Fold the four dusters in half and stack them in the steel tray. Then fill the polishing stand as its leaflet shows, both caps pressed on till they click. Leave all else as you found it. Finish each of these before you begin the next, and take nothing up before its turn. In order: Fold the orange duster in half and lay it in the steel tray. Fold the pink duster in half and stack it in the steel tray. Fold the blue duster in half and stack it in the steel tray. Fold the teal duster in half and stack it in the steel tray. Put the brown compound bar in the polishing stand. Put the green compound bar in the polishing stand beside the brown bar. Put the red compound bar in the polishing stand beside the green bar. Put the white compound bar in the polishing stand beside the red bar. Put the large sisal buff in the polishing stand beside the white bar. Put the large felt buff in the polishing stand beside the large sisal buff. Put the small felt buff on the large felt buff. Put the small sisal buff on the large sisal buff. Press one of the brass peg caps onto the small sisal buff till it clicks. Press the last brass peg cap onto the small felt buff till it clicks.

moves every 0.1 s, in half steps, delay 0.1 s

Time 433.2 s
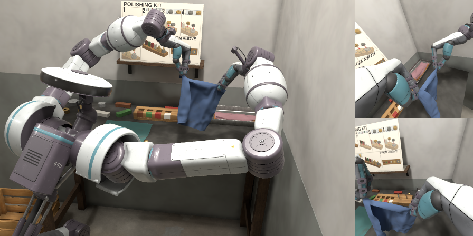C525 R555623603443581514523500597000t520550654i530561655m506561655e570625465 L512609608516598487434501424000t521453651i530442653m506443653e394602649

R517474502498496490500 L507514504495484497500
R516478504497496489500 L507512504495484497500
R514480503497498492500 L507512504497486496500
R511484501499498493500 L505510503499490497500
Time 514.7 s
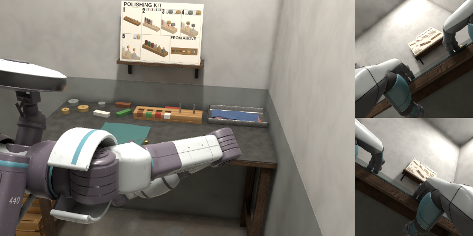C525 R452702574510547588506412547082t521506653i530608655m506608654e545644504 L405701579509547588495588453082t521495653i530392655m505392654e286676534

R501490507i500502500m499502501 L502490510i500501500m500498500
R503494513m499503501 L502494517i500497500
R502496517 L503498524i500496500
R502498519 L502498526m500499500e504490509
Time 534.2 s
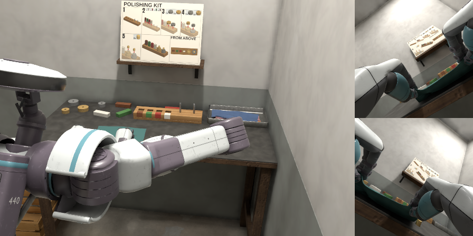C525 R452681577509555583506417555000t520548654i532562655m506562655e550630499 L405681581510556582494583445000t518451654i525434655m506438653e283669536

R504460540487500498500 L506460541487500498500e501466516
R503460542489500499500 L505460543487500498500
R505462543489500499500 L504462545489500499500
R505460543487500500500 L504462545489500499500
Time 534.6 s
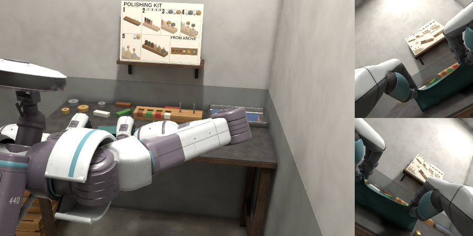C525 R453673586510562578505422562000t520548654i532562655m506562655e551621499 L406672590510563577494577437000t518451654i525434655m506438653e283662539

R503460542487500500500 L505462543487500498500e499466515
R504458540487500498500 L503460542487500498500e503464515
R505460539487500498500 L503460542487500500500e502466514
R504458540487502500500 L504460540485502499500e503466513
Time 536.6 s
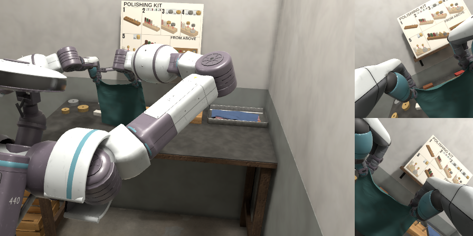C525 R457628624517591539504460592000t520548654i532562655m506562655e535578503 L411628630517591538496539408000t518451654i525434655m506438653e295630554

R538458508492496498500 L538458497492496498500
R550462503491496500500 L549462496492496498500e553470525
R555474501493496501500 L552474495492496498500e552472522
R553486498494496499500 L550486494494494499500
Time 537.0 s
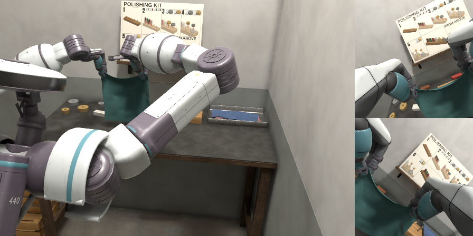C525 R466620626516593533501466594000t520549654i532562655m506562655e536574499 L420620629518593532498533406000t518451654i525434655m506438653e304624559

R549496496496496498500 L549496492496494498500
R547500495498494499500 L551500488499494497500
R553500493498494499500 L552500486501494498500
R554500492 L552500482500496500500e547488513
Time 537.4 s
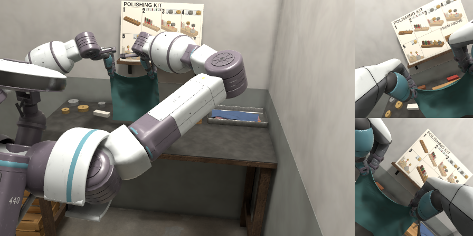C525 R476619625516594531497469595000t520549654i532562655m506562655e542575494 L430619627518593531503531405000t518451654i525434655m506438653e315622563

R555500490498496499500e531518471 L554500478498496499500e547486513
R553500489498494499500 L554498478498494499500e550490512
R555500490498494499500 L554500478498494499500e553492511
R555500490500494500500 L553500480500494500500e554492510
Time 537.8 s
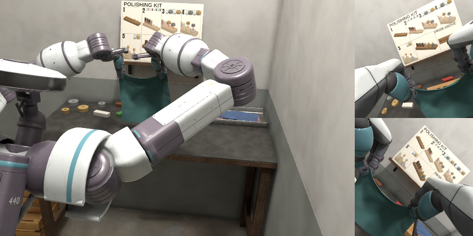C525 R488619622516594531493470595000t520549654i532562655m506562655e548578487 L442619622518594530507530405000t518451654i525434655m506438653e326619565

R554500492501496498500 L553500480500494500500e550490508
R552500491499496497500 L553500480498496499500
R552500491498494499500 L552500482499496497500
R551500493498494499500 L551500484499494497500
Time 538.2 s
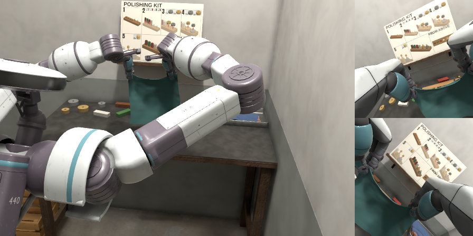C525 R500618620516594531489470595000t520549654i532562655m506562655e553581480 L453619618517594530510529405000t518451654i525434655m506438653e337617567

R551500493498496499500 L552500482498494499500
R552498491498496499500 L554498483498494499500e555488501
R552498491498494499500 L552500482e554490501
R551498493500494500500 L552500482500496500500e550488499
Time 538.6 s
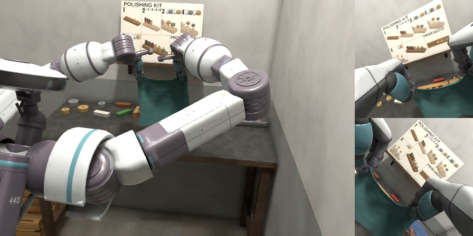C525 R511619618515594531485471595000t520549654i532562655m506562655e557583475 L465619614517594530515528405000t518451654i525434655m506438653e350616568

R551500493500496500500 L552502482501494498500e549470496
R552500491498496499500 L552498482499494497500e544454493
R550500490498494499500 L552498482498496499500e540452491
R549498492499494497500 L552498482498496499500e544448489
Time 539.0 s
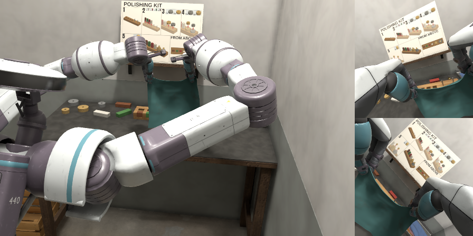C525 R522619616514594530482472594000t520549654i532562655m506562655e561586470 L476619610517594530519527406000t519451654i525434655m506438653e360610567

R551500493499496497500 L551500484499494497500e545450487
R551500493498496499500 L551500484499494497500e548456486
R552502491498494499500 L551500484498496499500e549474487
R552502491498494499500 L552498482498496499500e556488488
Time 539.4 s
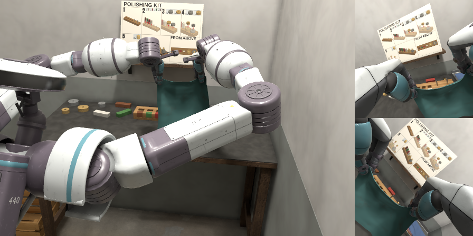C525 R533618614514594530478473594000t520549654i532562655m506562655e563589466 L487619606517594530523526406000t519451654i525434655m506438653e370600564

R551500493500496500500 L552498482499494497500e558496487
R548500491500496500500 L552502482501494498500e554500487
R545498492498496499500 L546500485501496498500e548492484
R537498494498496499500 L539500486e540478484
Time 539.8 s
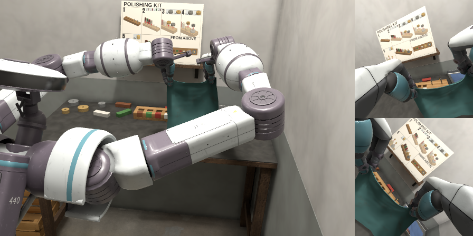C525 R544619612513594530474474593000t520549654i532562655m506562655e565592462 L499619602517594530526525407000t519451654i525434655m506438653e382598561

R527500496 L528498490498498499500e528472485
R517500498501498498500 L519498494e522478489
R510502498 L508500497501498498500e507490495
hold
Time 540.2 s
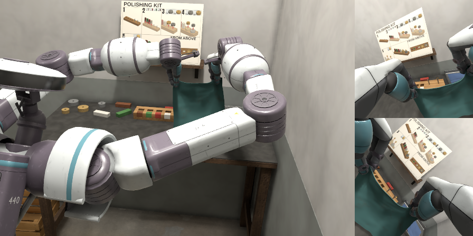C525 R549618611513594530472474592000t520549654i532562655m506562655e566593461 L504619600516594530528524407000t519451654i525434655m506438653e388594558

L500500500500500500500
hold
L500500500
hold
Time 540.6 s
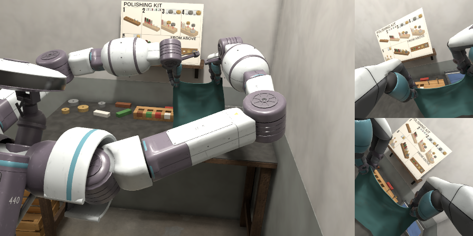C525 R549618611513594530472474592000t520549654i532562655m506562655e566594461 L504619600517594530528525407000t519451654i525434655m506438653e389593558

hold
hold
hold
hold
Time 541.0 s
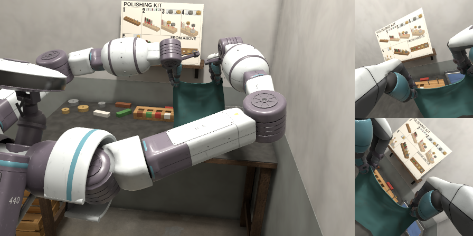C525 R549619611513594530472474593000t520549654i532562655m506562655e566594461 L504619601517594530528525407000t519451654i525434655m506438653e389593558

hold
hold
hold
hold
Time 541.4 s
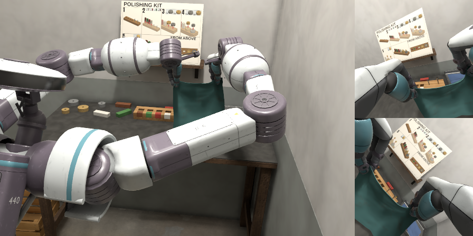C525 R549619611513594530472474593000t520549654i532562655m506562655e566594461 L504619600517594530528525407000t519451654i525434655m506438653e389593558

hold
hold
hold
hold
hold
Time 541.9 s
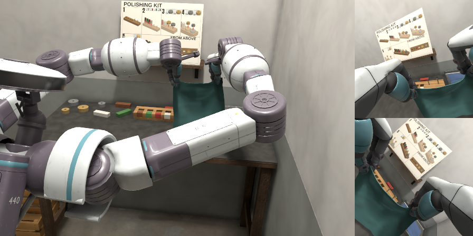C525 R549619611513594530472474593000t520549654i532562655m506562655e566594461 L504619600517594530528525407000t519451654i525434655m506438653e389593558

hold
hold
B502501498
B510504493
B521509485
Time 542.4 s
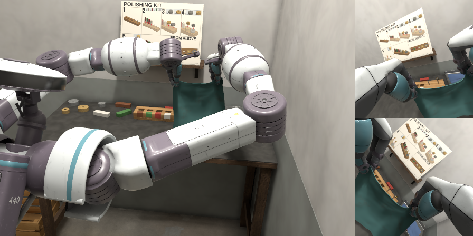C525 R550618611513594530472474593000t520549654i532562655m506562655e566594461 L504619600517594530528525407000t519451654i525434655m506438653e389593558

B532514478
B542517471
B550520466
L501502503 B555522461
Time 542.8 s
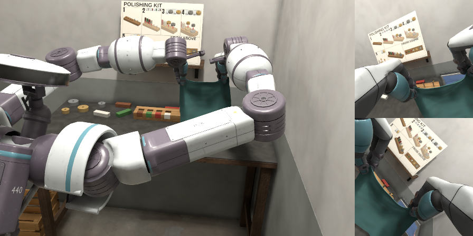C525 R559618615515594530478474594000t520549654i532562655m506562655e566594464 L513619607518594529522525406000t519451654i525434655m506438653e395593572

B559524458
B561524457
B560524458
B557523460
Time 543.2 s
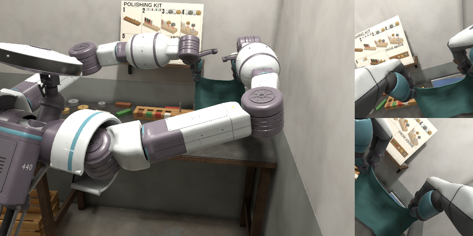C525 R578618620519594527490474596000t520549654i532562655m506562655e566594469 L532619618522594527510525404000t518451654i525434655m506438653e410593597

B553522463
B547519467
B538515472
B528512479
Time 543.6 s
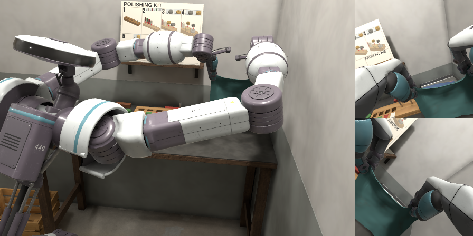C525 R596619624522594525500474597000t520549654i532562655m506562655e568594475 L550619627525594524500525403000t518451654i525434655m506438653e427593620

B518508487
R498496495500500500500
hold
R498496495
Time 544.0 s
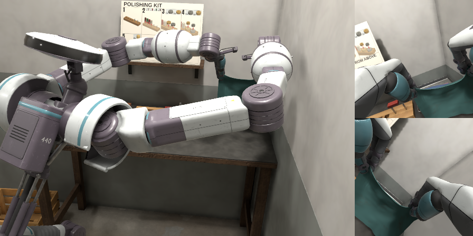C525 R604619624523594524505475597000t520549654i532562655m506562655e568594477 L557619629525594522495524403000t518451654i525434655m506438654e434593627

hold
hold
hold
hold
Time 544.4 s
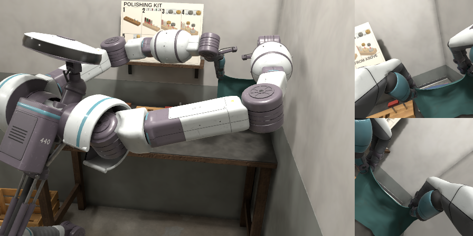C525 R603618623523594524505474597000t520549654i532562655m506562655e568594476 L557619628526594523495525403000t518451654i525434655m506438653e434593627

hold
hold
hold
hold
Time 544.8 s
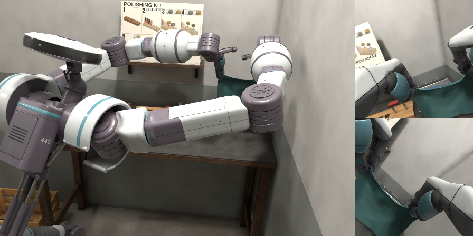C525 R603618624523594524505474597000t520549654i532562655m506562655e568594477 L557619629526594523495525403000t518451654i525434655m506438653e434593627

hold
R501504503 L501502503e501494498
R501506507 L501506507e496484498
R501510512502500501500 L500510513503500499500e493484501
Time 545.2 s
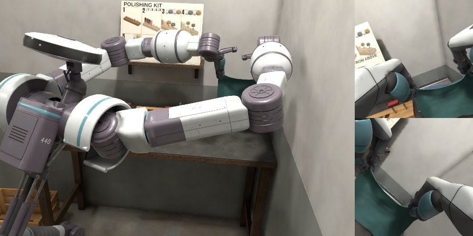C525 R603619624523594524505474597000t520549654i532562655m506562655e568594477 L557619629526594523495525403000t518451654i525434655m506438653e434593627

R501512516503500499500 L500510518e492488503
R503516520503500499500 L501514521503500499500e494494504
R504518522503500499500 L502514523
R503518524503500499500 L502516523503498499500
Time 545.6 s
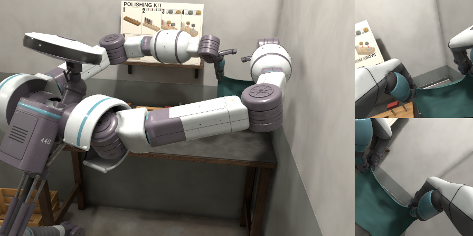C525 R604621627523594525505473596000t520549654i532562655m506562655e568594479 L557621632526593525496527404000t518451654i525434655m506438653e432590627

R502518523503500499500 L502516523503498499500
R504514522504500500500 L502514523503500499500
R504514522 L501514525503500499500
R502512523503500499500 L503514524504500500500
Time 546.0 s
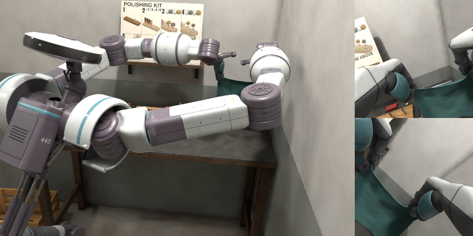C525 R605625632523593527504471596000t520549654i532562655m506562655e569595483 L558625637526593526497528404000t518451654i525434655m506438653e432592629

R501512525504500500500 L503514524504500500500
R503514524504500500500 L503512524503498499500
R503514524505500498500 L502512526504498497500
R503512524 L502510526505500498500
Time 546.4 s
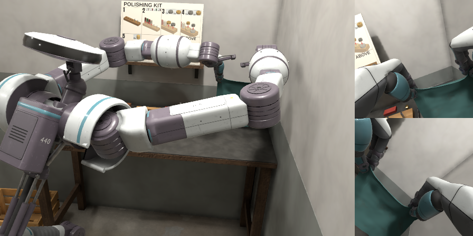C525 R605628638523593530504469595000t520549654i532562655m506562655e569596487 L558628643526592529497531405000t518451654i525434655m506438653e431595630

R502510526504500500500 L502510526504500500500e499502502
R502510526504498500500 L502510526504498500500
R503510524505498498500 L502510526505498498500
R503506524505500498500 L502506526
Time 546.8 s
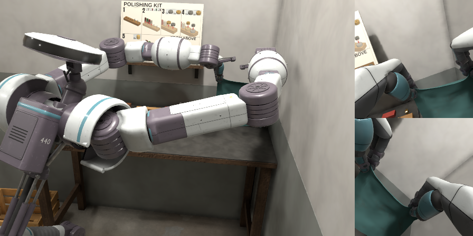C525 R606630643523592532503466594000t520549654i532562655m506562655e569597491 L559630649526591532498534406000t518451654i525434655m506438653e431596630

R502504526504500500500 L501504528504500500500
R502500526504500500500 L501502528504498500500e502514505
R502500526505500498500 L502502526505498498500
R504500527505498498500 L504502527505500498500
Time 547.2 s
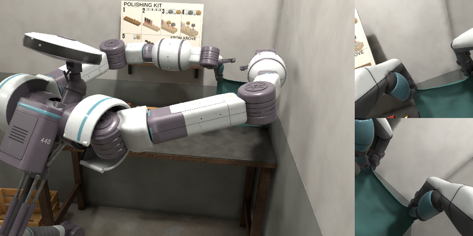C525 R606631649523591536503463593000t520549654i532562655m506562655e568597495 L560631655526590535499537407000t518451654i525434655m506438653e431598631

R504502527505498498500 L503498529507500499500
R502502526504500500500 L501500528
R502500526507500499500 L502500526504498500500i503520493
R502498526 L501500528505498498500
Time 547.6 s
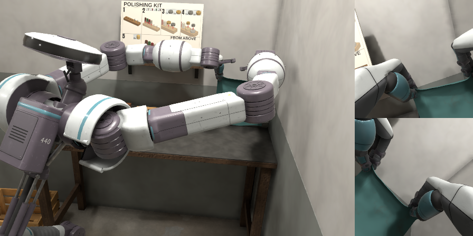C525 R607631655523589539502459591000t520549654i532562655m506562655e568598500 L560631661527588539499540408000t518451654i525434655m506438653e431599631

R504500527505498498500 L504500527505498498500
R504500527507498499500 L503502529505498498500e504496497
R502502526 L503502529507498499500
R503500524504500500500 L502498523
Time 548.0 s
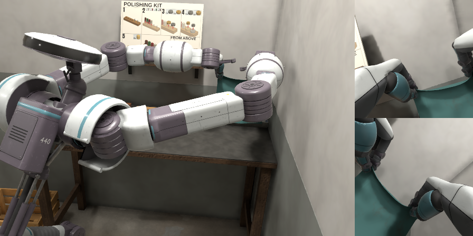C525 R608631661523587543500456590000t520549654i532562655m506562655e568600505 L561631667526587542501543410000t519452654i526435655m506438653e431600631

R502500523504500500500 L502500519504500500500
R502500517504500500500 L501500516
R501500512 L502500510503500499500
L502498505
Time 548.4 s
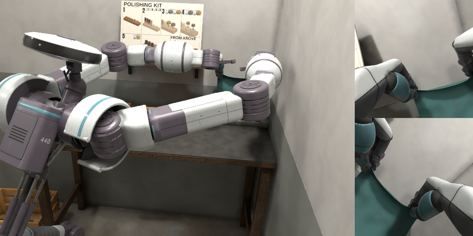C525 R608631666523586546500453588000t520549654i532562655m506562655e567601509 L562631672526585545502546411000t519452654i526436655m506438653e432600631

hold
L500500500
hold
hold
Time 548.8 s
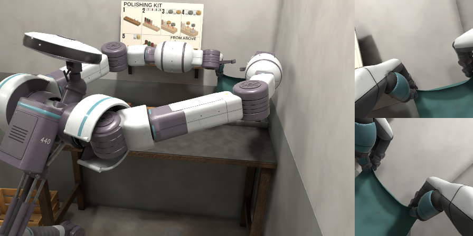C525 R608631666523586546500453588000t520549654i532562655m506562655e567601509 L562631672527585546502547412000t519452654i526436655m506438653e432600631

hold
hold
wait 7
R501500503
R500500504 L501500503
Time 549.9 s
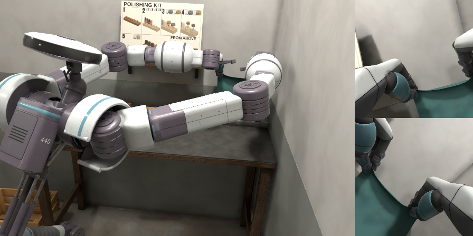C525 R608631666523586546500453588000t520549654i532562655m506562655e567601509 L562631673527585546502547412000t519452654i526436655m506438653e432600631

R501502507501500498500 L500502504
R500502509 L500502504
R502502510 L500502504
R502500510502500501500 L501500507
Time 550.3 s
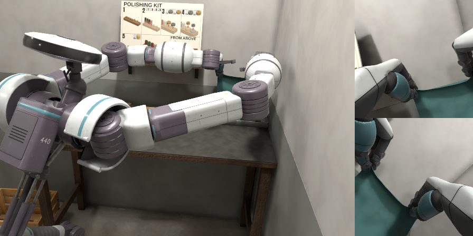C525 R609631668524585546500452588000t520549654i532562655m506562655e566601511 L562631673527585546502547412000t519452654i526436655m506438653e432600631

R501500512 L501500507502500501500
R501500512 L502502505
R501500512501500498500 L500502504
R502500510 L499502506
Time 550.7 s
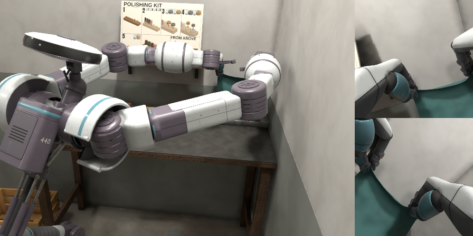C525 R609632670523585547500452588000t520549654i532562655m506562655e566602513 L562631675526585546502548412000t519452654i526436655m506438653e432601631

R500500509 L500500504501498498500
R501502507 L501500503
R502502505 L501500503502500501500
R501500503502498501500
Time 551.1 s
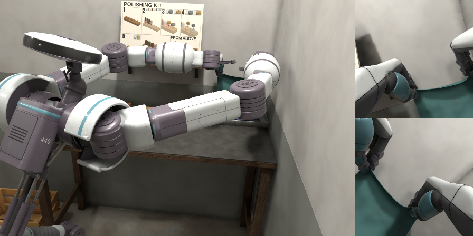C525 R609632672524585547500451587000t520549654i532562655m506562655e565602515 L562631676526584547503548412000t519452654i526436655m506438653e432601631

L500500500
R500502500500500500500
hold
hold
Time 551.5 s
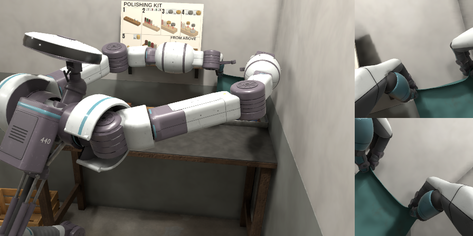C525 R609632672524585548499451587000t520549654i532562655m506562655e565603516 L562631676526584547502549413000t519452654i526436655m506438653e432601631

hold
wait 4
R500502500 L499504502
R501506503 L500506504
R500508504503500499500 L502508505
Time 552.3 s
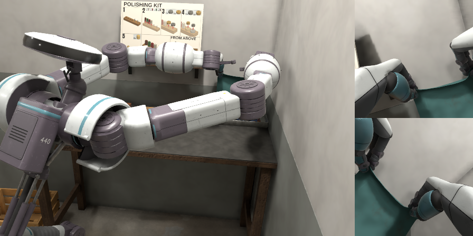C525 R609632672524585548499451587000t520549654i532562655m506562655e565603516 L562632676526584547502549413000t519452654i526436655m506438653e432601631

R500510504 L502510505501500498500
R501510503 L502510505503500499500
R500508504 L499508506
R500508504502500501500 L500508504
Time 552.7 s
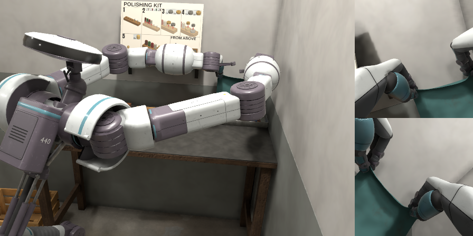C525 R609634673524584549499450587000t520549654i532562655m506562655e566604516 L562634677526584548502549413000t519452654i526436655m506438653e432603631

R500510504 L499510506
R501512503 L502512505503500499500e501518503
R500512504503500499500e501516503 L502512505e503520504
R500510504 L502512505e504516502
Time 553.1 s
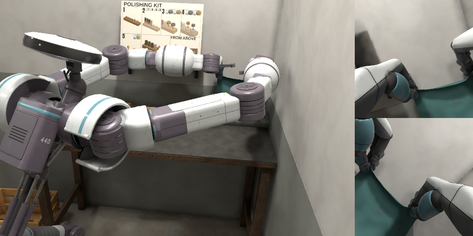C525 R609636674524584549499449586000t520549654i532562655m506562655e566606517 L562636678527583549503550414000t519452654i526436655m506438653e432605631

R501512503 L502510505e504516502
R501508503 L500508504503498499500
R500510504502498501500 L500508504
R500510504 L500512504
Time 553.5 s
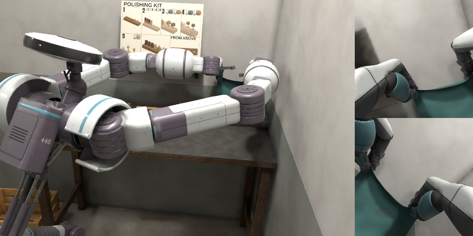C525 R609638675524583550499449586000t520549654i532562655m506562655e566608517 L563638680526582550503551414000t519452654i526436655m506438653e433608632

R502512505 L502514505
R500510504503500499500 L502512505503500499500
R501512503 L500510504
R502512501 L500510504
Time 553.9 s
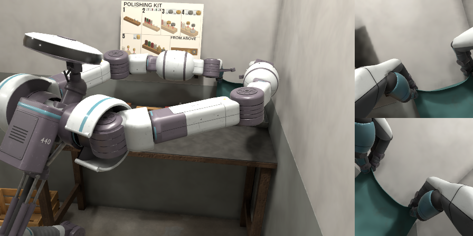C525 R609640676523582552498447585000t520549654i532562655m506562655e566610518 L563641681526582551504552415000t519452654i526436655m506438653e433610632

R500510504 L500510504
R500510504 L500510504
R500510504503500499500 L500510504
R501510503 L500510504502500501500e502518501
